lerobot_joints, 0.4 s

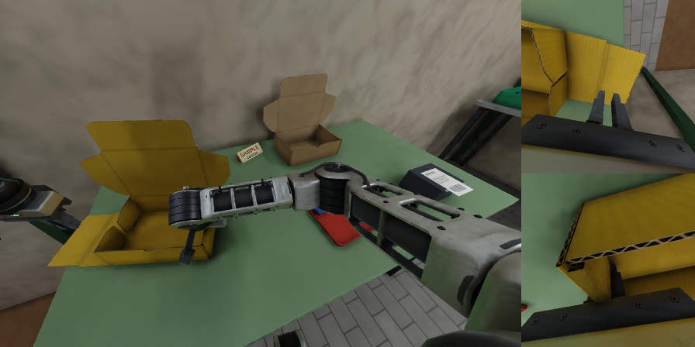R joints 67 2 -91 91 41 -92 98, 435 61 804, 44 -7 -90, 15 99 0, 9. L joints 63 72 -67 94 80 -77 11, 466 410 863, 18 -4 -98, 16 99 -1, 13. Torso joints 372. Base. Head -12 41. Camera 122 -18 1253, 74 -16 -66, -21 -98 0
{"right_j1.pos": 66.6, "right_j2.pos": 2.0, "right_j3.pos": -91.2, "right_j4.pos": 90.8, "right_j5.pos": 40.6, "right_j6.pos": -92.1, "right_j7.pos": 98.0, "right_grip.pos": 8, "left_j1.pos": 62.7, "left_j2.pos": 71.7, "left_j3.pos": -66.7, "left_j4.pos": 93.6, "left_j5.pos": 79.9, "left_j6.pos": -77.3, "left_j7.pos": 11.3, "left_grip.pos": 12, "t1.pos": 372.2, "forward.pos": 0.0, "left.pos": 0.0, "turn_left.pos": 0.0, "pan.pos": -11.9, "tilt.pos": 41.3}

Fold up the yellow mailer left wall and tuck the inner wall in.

{"right_j1.pos": 66.4, "right_j2.pos": 1.9, "right_j3.pos": -92.1, "right_j4.pos": 90.7, "right_j5.pos": 39.1, "right_j6.pos": -91.9, "right_j7.pos": 98.7, "right_grip.pos": 0, "left_j1.pos": 64.9, "left_j2.pos": 62.3, "left_j3.pos": -70.1, "left_j4.pos": 65.9, "left_j5.pos": 81.1, "left_j6.pos": -81.9, "left_j7.pos": -6.7, "left_grip.pos": 12, "t1.pos": 372.5, "forward.pos": 0.0, "left.pos": 0.0, "turn_left.pos": 0.0, "pan.pos": -12.1, "tilt.pos": 41.3}
